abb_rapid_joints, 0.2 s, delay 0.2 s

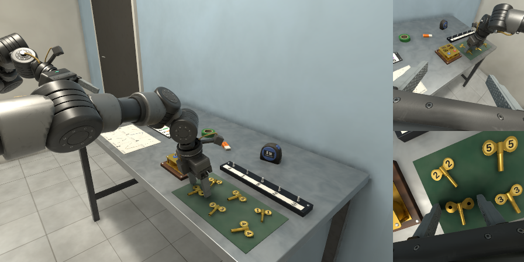R joints 94 -13 -143 25 -52 40 -36, 745 -84 21, 22 1 -97, 6 -100 0, 68. L joints 70 64 -38 140 -65 -14 -58, 502 231 259, 69 -57 -45, -63 -78 2, 110. Torso joints 682. Camera 433 -639 470, 44 81 -39, 88 -48 0
T_ROB_R: MoveAbsJ [93.9,-13.4,-143.2,25.4,-52.2,39.5,-36.3], vmax, fine, tool0;
T_ROB_R: g_MoveTo 67.9;
T_ROB_L: MoveAbsJ [70.2,64.0,-38.5,140.5,-64.7,-14.5,-58.3], vmax, fine, tool0;
T_ROB_L: g_MoveTo 110.0;
Set_torso [681.6];

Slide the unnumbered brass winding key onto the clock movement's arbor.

T_ROB_R: MoveAbsJ [93.5,-13.1,-142.6,25.6,-52.0,38.6,-36.5], vmax, fine, tool0;
